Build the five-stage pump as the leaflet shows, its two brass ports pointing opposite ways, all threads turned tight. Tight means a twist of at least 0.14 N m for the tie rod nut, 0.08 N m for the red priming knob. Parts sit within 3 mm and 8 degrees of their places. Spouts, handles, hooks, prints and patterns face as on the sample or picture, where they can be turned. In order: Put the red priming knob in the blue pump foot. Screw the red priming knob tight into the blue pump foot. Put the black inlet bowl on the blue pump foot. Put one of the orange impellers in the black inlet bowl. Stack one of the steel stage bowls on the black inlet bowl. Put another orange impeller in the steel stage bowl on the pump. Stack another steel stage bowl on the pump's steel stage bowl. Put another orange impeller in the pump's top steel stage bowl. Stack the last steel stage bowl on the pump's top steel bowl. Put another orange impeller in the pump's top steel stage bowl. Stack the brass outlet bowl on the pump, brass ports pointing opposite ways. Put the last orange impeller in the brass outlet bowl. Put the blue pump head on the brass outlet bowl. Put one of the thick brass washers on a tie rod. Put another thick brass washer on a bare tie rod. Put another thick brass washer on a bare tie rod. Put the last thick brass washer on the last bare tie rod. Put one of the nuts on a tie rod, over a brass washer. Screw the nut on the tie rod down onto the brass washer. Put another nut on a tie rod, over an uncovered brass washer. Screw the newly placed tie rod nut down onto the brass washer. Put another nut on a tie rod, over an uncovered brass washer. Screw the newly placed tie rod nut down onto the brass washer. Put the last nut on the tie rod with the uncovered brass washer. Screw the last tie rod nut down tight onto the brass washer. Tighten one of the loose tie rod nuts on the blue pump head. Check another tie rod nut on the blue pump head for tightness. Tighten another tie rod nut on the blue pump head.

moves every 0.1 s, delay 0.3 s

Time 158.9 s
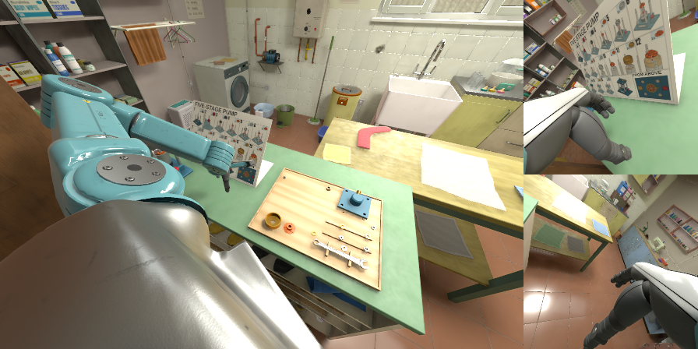C545 R631581192500600500592500539096t515488623i521606624m504606625e573541120 L464622363500600500544500410067t515494625i524413626m506412625e411540337 E553545

L549508472499510500500e553525520
L549508473500509500500e555525516
L547509474500509500500e555525510
L542512475500508500500
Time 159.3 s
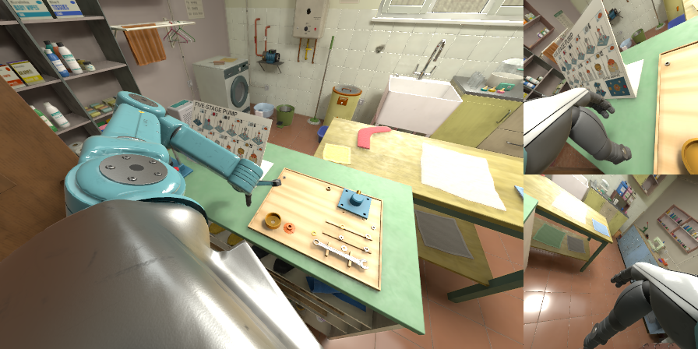C545 R631581192500600500592500539096t515488623i521606624m504606625e573541120 L485626351500600500531500405067t515494625i524413626m506412625e429552348 E553545

L528516484500505500500
L513520493
L503514498
hold
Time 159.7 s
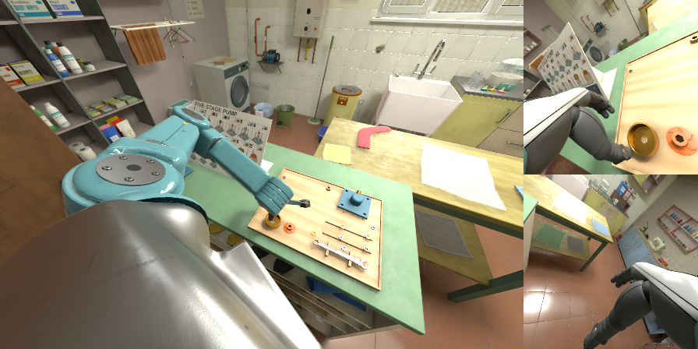C545 R631581192500600499592500539096t515488623i521606624m504606625e573541120 L505630340499600500519500402067t515494625i524413626m506412625e452562353 E553545

hold
L500500500
L500500501500501500500
hold
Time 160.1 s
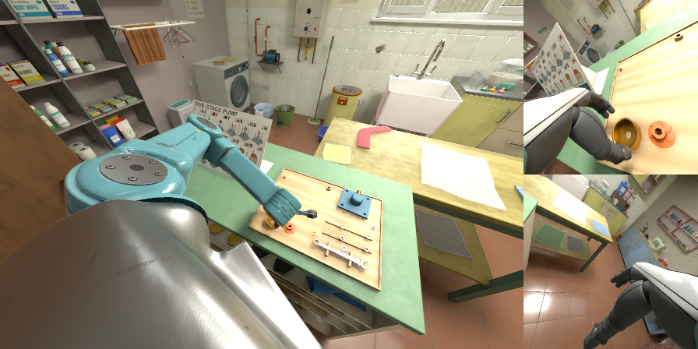C545 R631581192500600500592500539096t515488623i521606624m504606625e573541120 L508636338499600500517500402067t515494625i524413626m506412625e456566352 E553545

L500500500
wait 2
L500510501
L499519501500500499500
L499521500
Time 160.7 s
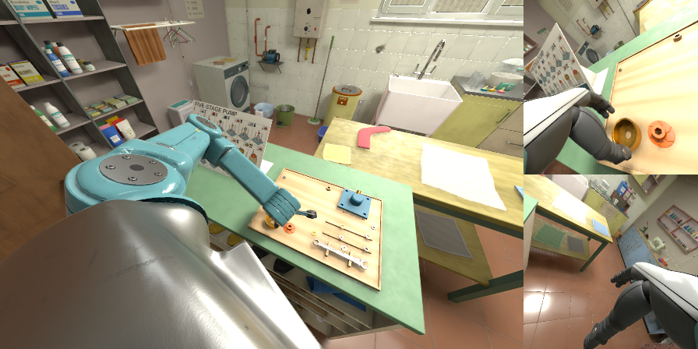C545 R631581192500600500592500539096t515488623i521606624m504606625e573541120 L508636338499600500517500401067t515494625i524413626m506412625e456566352 E553545

L500516500
L500510500
hold
hold
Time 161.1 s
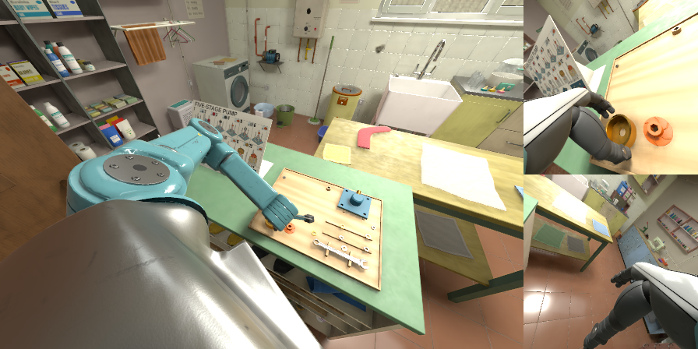C545 R631581192500600500592500539096t515488623i521606624m504606625e573541120 L508643338500600500517500401067t515494625i524413626m506412625e456569351 E553545

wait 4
Lt500495500i500505500m500505500
hold
Lt500495500m500505500
Lt500496500i500505500m500505500
Lt500501500i500505500m500505500
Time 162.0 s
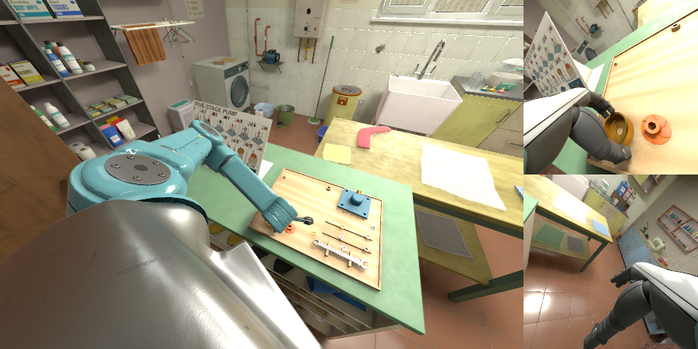C545 R631581192500600500592500539096t515488623i521606624m504606625e573541120 L508644338500600500517500401066t515494625i524413626m506413625e457570351 E553545

Li500505500m500505500
Lt500497500i500501500m500501500
Lt501490499i499501499m500501499
Lt501484499i499503500m500503499
Li499505500m500505499
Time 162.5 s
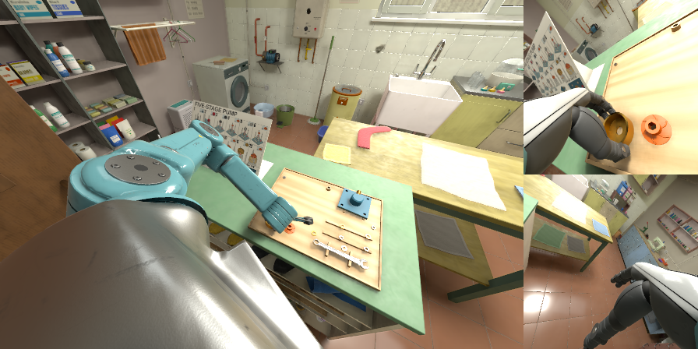C545 R631581192500600500592500539096t515488623i521606624m504606625e573541119 L508644338500600500517500401056t515492625i524420626m506420626e457570351 E553545

Lt500486499i499508500m500508499
Li500509499
hold
hold
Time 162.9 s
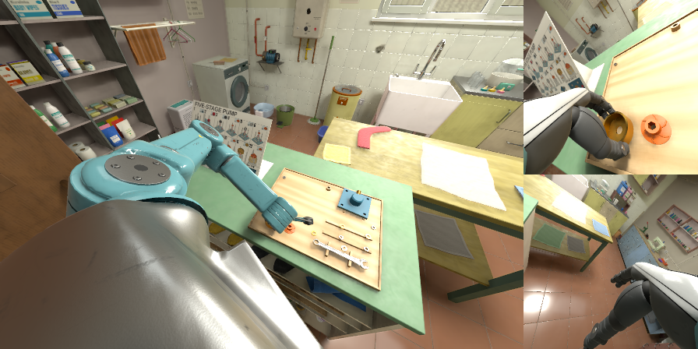C545 R631581192500600500592500539096t515488623i521606624m504606625e573541120 L508644338500600500517500401054t516488624i524419626m506419625e457570351 E553545

L500489500
L499476501e497487504
L494464505500498500500e489479506
L486459510500496500500e478475505
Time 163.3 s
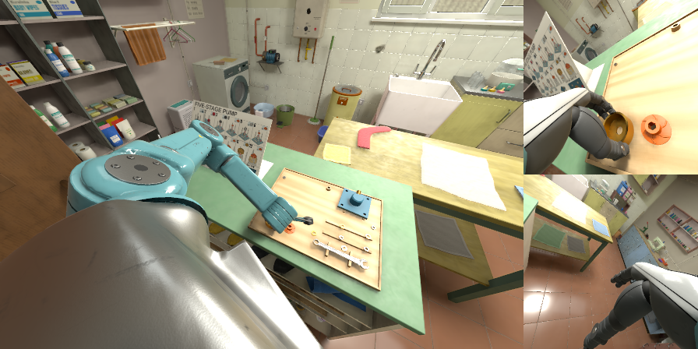C545 R631581192500600500592500539096t515488623i521606624m504606625e573541120 L508644338500600500517500401053t515488625i524420625m506420625e457570351 E553545

L473467519500494500500e463474501
L462479527500492500500e453474495
L457486531500491500500
L456487531500490500500
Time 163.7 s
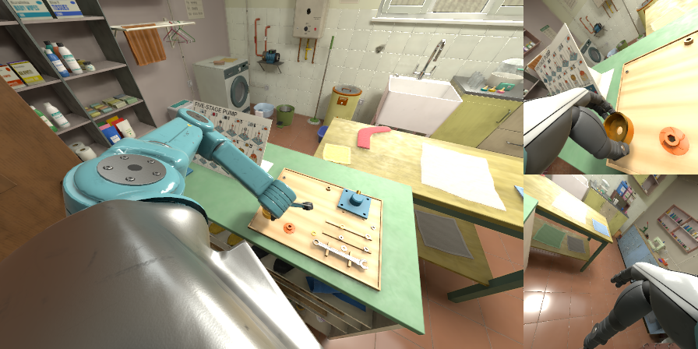C545 R631582192500600500592500539096t515488623i521606624m504606625e573542120 L504629341501600500520500402053t515489625i524420625m506420625e451563353 E553545

L455487530500490501500
L455487530500490501500
L456487529500491500500
L455487529501491500500
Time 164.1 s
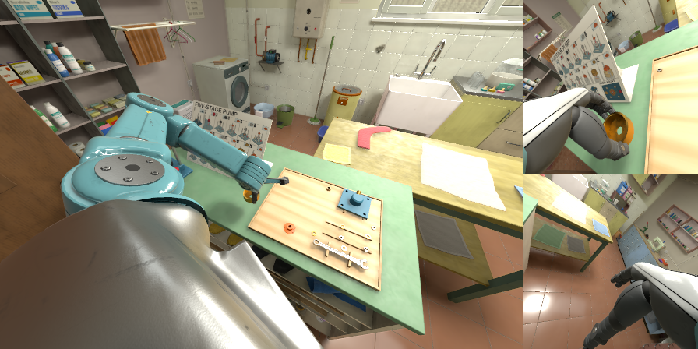C545 R631582192500600500592500539096t515488623i521606624m504606625e573541119 L486623354501600500534500406053t515489625i524420625m506420625e431551349 E553545

L455487528501490500500
L454487527500490500500e472486472
L454487527500490500500
L454487527500490500500
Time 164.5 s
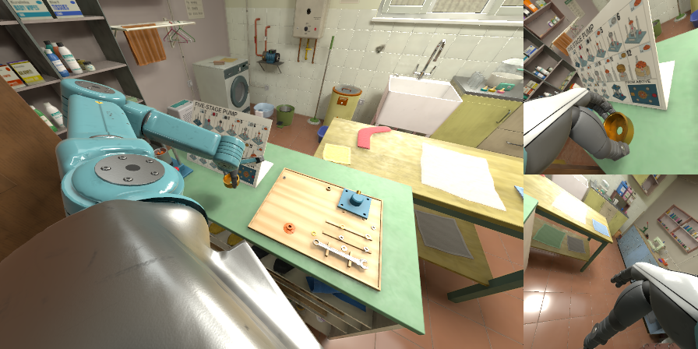C545 R631582192500600500592500539096t515488623i521606624m504606625e573541119 L466618366500600500546500411053t515489625i524420625m506420625e413541339 E553545

L454487527501491501500
L453487526501491501500
L453487525501490500500
L453487524500490500500e491497486
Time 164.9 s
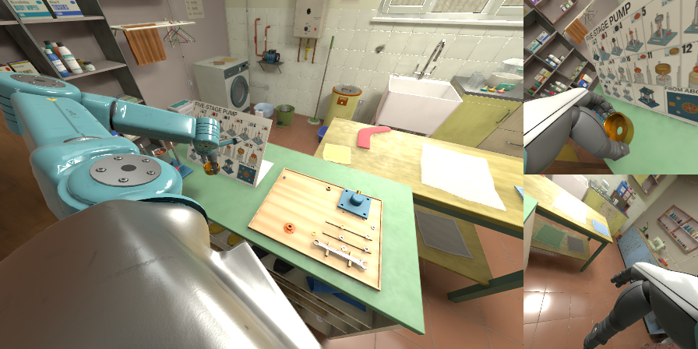C545 R631582192500600500592500539096t515488623i521606624m504606625e573541120 L447613378501600500559499419053t515489625i524420625m506420625e403535327 E553545

L453487524500491500500
L452487524500491500500
L452486523501490501500
L452486522501490501500
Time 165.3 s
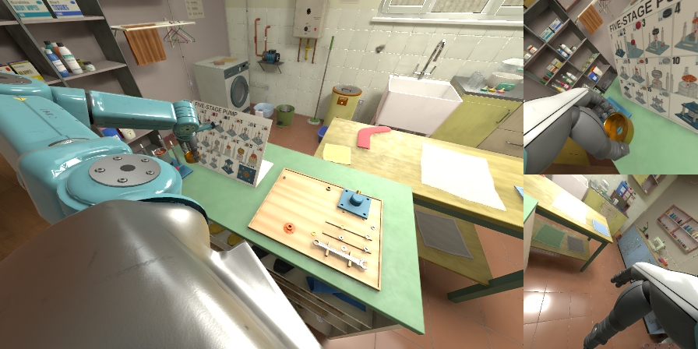C545 R631582193500600500592500539096t515488623i521606624m504606625e573542120 L427608389500600500569500428053t515489625i524420625m506420625e398532320 E553545

L452487522500490500500
L452487522500491500500t502486498i499507499
L454487521501491501500
L457490518501492501500e505507510
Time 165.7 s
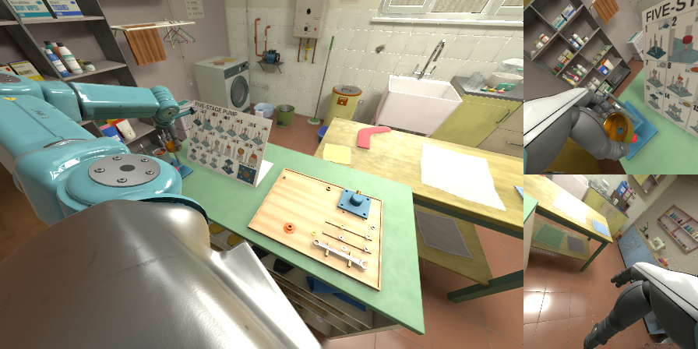C545 R631582193500600500592500539096t515488623i521606624m504606625e573541120 L406602398500600500579500439053t515489625i524420625m506420625e397531319 E553545

L470499512501494501500
L483508507
L493508503500499500500
L498504501500499500500
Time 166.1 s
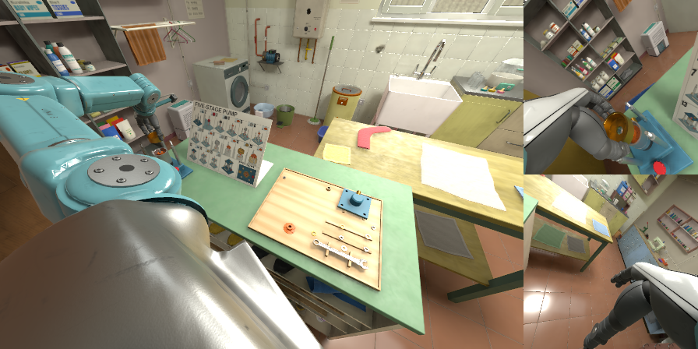C545 R631582192500600500592500539096t515488623i521606624m504606625e573541120 L387598407500600500586500449053t516489624i524420625m506420625e399533322 E553545

hold
hold
hold
Lt500486499
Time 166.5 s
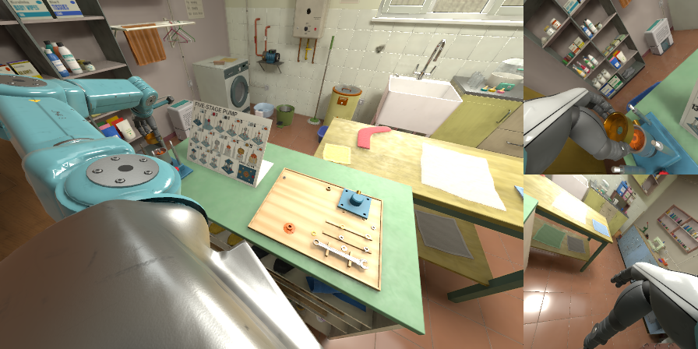C545 R631581192500600500592500539096t515488623i521606624m504606625e573541119 L385601408500600500587500451053t516489624i524420625m506420625e400534324 E553545

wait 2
L500508499
L500516499499500501500
L500519499
L500517500
L500513500
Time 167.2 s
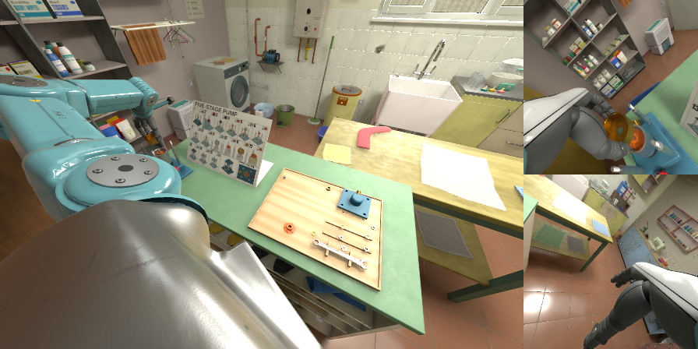C545 R631582192500600500592500539096t515488623i521606624m504606625e573541120 L385602408500600500587500451053t516489624i524420625m506420625e400535324 E553545

L500511500
L500510500
L500509500
L500509499
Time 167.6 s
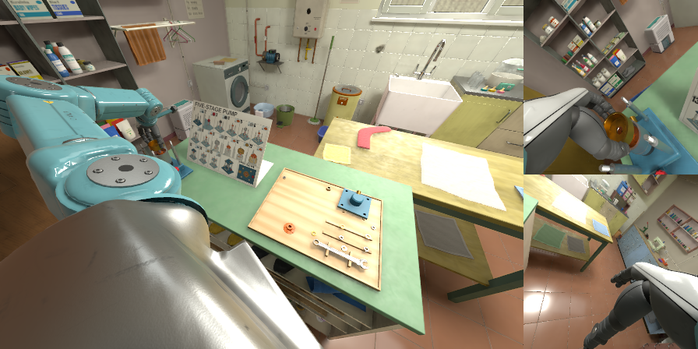C545 R631582192500600500592500539096t515488623i521606624m504606625e573541119 L384609407499600499587501451053t516489624i524420625m506420625e402536326 E553545

L500508499
L500505500
hold
Lt499486499
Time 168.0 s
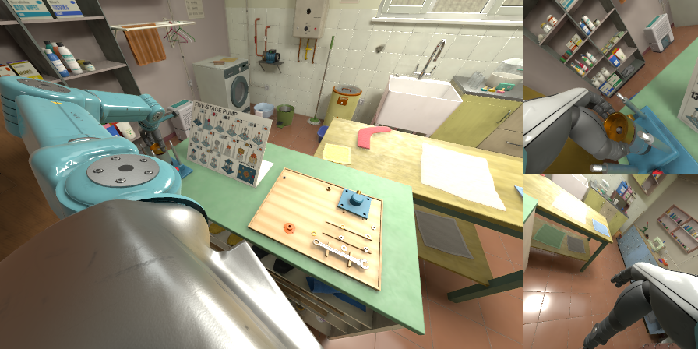C545 R631582192500600500592500539096t515488623i521606624m504606625e573541119 L384614407499600500587500451053t516489624i524420625m506420625e403537327 E553545

hold
L500500500t499489499i499505500m500505499
Lt501496500i500502500m500502500
Lt501500500i500499500m500499500
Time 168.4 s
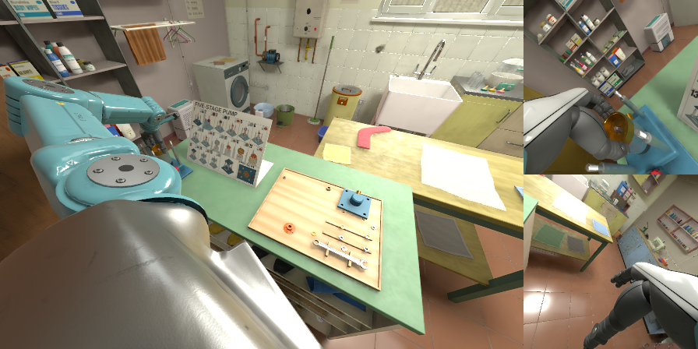C545 R631582192500600500592500539096t515488623i521606624m504606625e573541119 L384615407499600499587500451053t516489624i524420625m506420625e403537328 E553545

Lt501501500i500499500m500499500
Lt501502500i500498500m500498500
Lt500502500i500498500m500498500
Lt500505500i500494500m500494500
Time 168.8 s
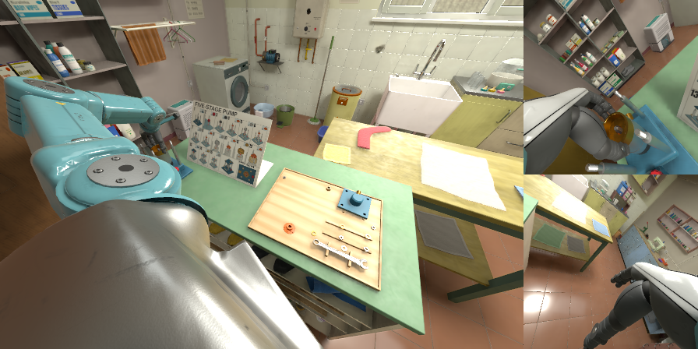C545 R631582192500600500592500539096t515488623i521606624m504606625e573541120 L384615408499600500587500451056t515490624i524419625m506419626e403537328 E553545

Lt500504500
Lt500502500
hold
hold
hold
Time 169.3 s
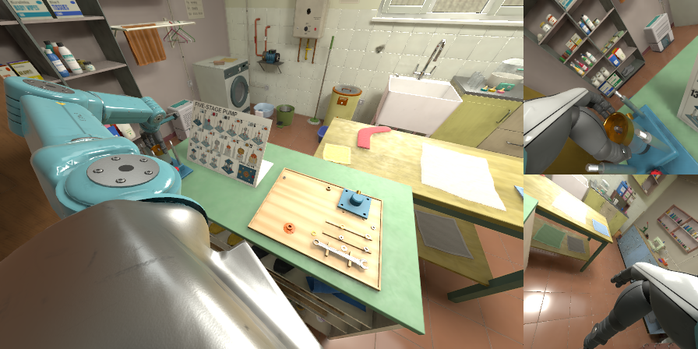C545 R631582192500600500592500539096t515488623i521606624m504606625e573541120 L384615408499600500587501451066t516495624i524413625m506413626e403537328 E553545

L500488500t500494500i500505500m500506500
L501474499t500489500i500511500m500511500
L505461497500501500500t500488500i500512500m500512500
L512458493500503500500t499489500i500512500m500513500
L527474485499505500500t499490500i500512500m500511500e489492482
L541496477499508500500t500491500i500506500m500506500
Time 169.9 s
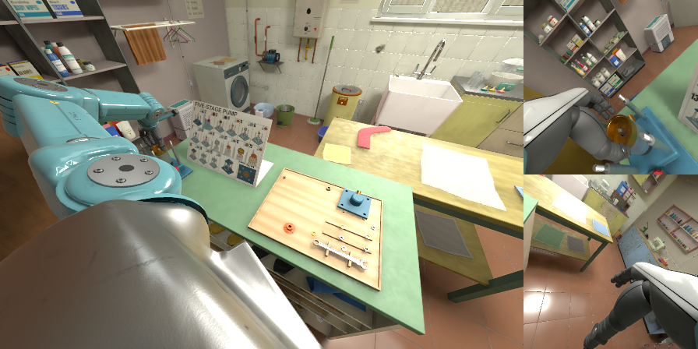C545 R631582192500600500592500539096t515488623i521606624m504606625e573541119 L385610407499600500587501451058t516490625i524417626m506418626e402536326 E553545

L548509474500509499500t500497500i500505500m500504500
L549513473500509499500t500496500
L550514473500509499500t500498499i499503499m500503499
L550513472499510500500t501493498i499504499m500504498
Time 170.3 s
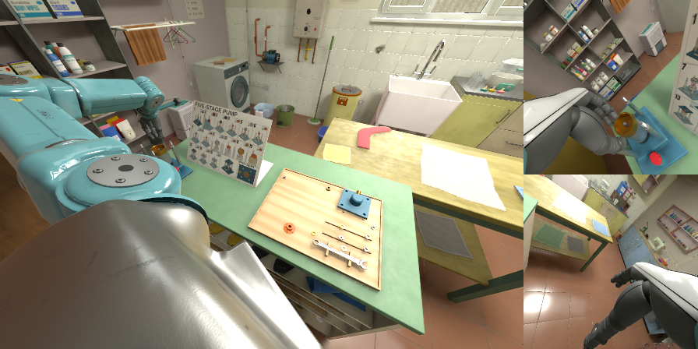C545 R631582193500600500592500539096t515488623i521606624m504606625e573541120 L395599402499600499583501444031t515477625i524431626m506431626e397532319 E553545

L550513472499510500500t500499500i500501500m500501500
L550513473499509499500i500499500m500499500e503505507
L550513474499509499500e504508510
L549512474500509499500i500499500
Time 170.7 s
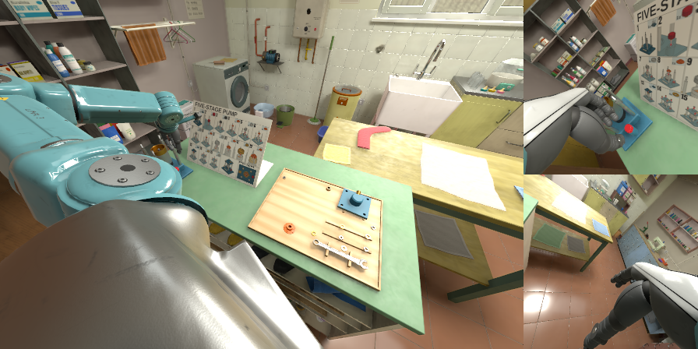C545 R631582193500600500592500539096t515488623i521606624m504606625e573541120 L416605390499600500575501433024t515473624i524434625m506434625e396530317 E553545

L549512473500510500500
L549512473499510500500
L549512473499509500500
L549513473499509499500
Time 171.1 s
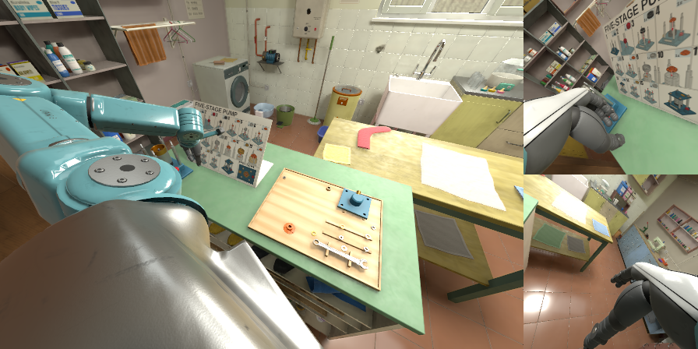C545 R631582193500600500592500539096t515488623i521606624m504606625e573541120 L437610379499600500565501424025t515474624i524434625m506433625e398533321 E553545

L549513473500509499500
L549512473500509500500
L550512473499510500500
L550512473499510500500
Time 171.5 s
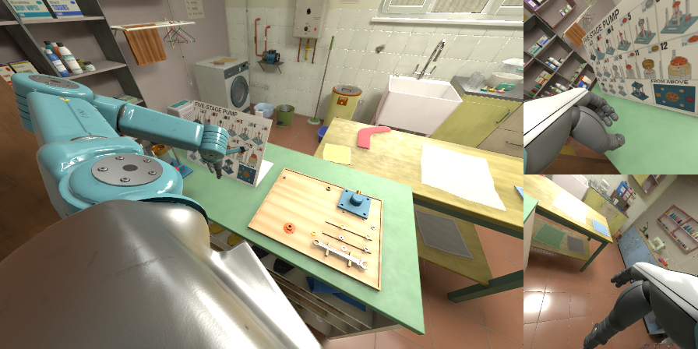C545 R631582193500600500592500539096t515488623i521606624m504606625e573541120 L458615367499600500554500416025t515474624i524434625m506433625e407537332 E553545

L549512473500509500500
L549512473500509500500
L549512473500509499500e555525517
L549512473500510499500e557522512
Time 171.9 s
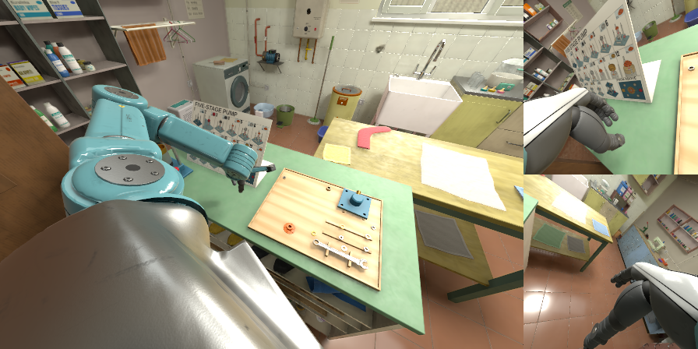C545 R631582193500600500592500539096t515488623i521606624m504606625e573541120 L479620356499600500541500409025t515474624i524434625m506433625e423547345 E553545

L550512473500510500500e558522507
L549513473500509500500e557523501
L547515474499509500500e553521496
L542517477499508499500e545519492
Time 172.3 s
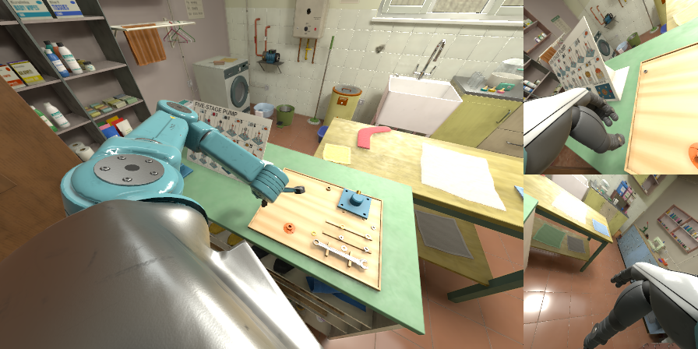C545 R631582192500600499592500539096t515488623i521606624m504606625e573541120 L500625344500600500528500404025t515474624i524434625m506433625e446558353 E553545

L528519485500505499500e529515492
L513520493500503499500
L503514498
hold
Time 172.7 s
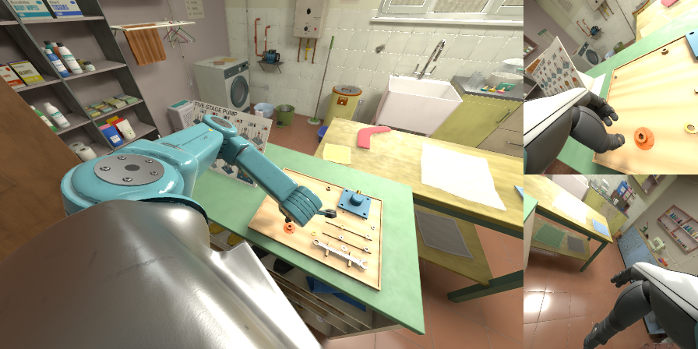C545 R631582192500600499592500539096t515488623i521606624m504606625e573541120 L520631333499600500516500401025t515474624i524434625m506433625e469567352 E553545

L500500500500500500500
hold
hold
L500500500
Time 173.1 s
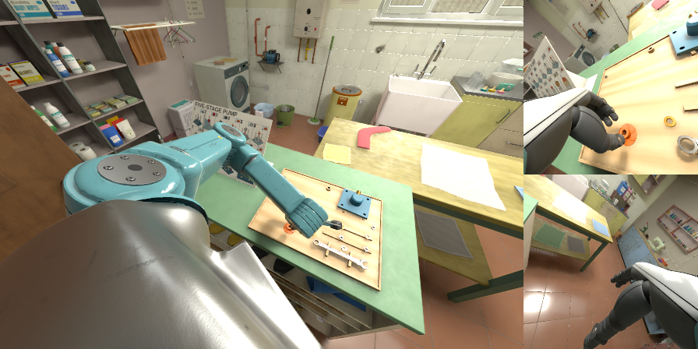C545 R631582193500600500592500539096t515488623i521606624m504606625e573541120 L523637331500600500513500401025t515474624i524434625m506433625e472571350 E553545

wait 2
L500510500500499500500
L499519501500498500500
L499521500
L500517500
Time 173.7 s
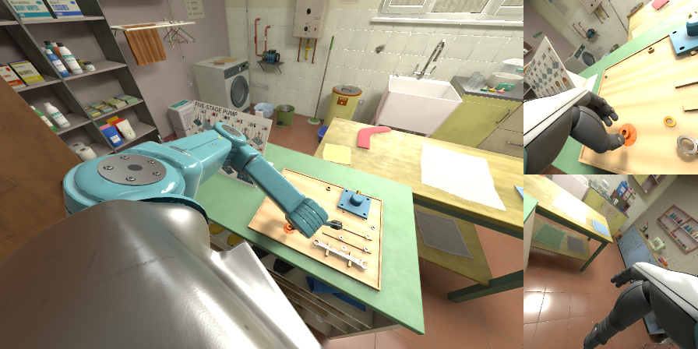C545 R631582193500600500592500539096t515488623i521606624m504606625e573541120 L523637331500600500514500401025t515474624i524434625m506433625e472571350 E553545

L500510500
hold
L500500500
hold
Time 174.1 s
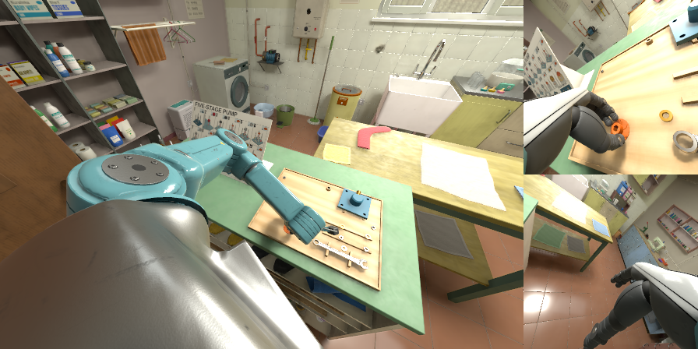C545 R631582192500600500592500539096t515488623i521606624m504606625e573541120 L523645331500600500515500401025t515474624i524434625m506433625e473574348 E553545

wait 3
Lt500494500i500504500m500504500
hold
Li500504500m500504500
Lt500499500i500500501m501500500
Lt500494498i500502499m500502499
Lt501488496i499505498m500505498
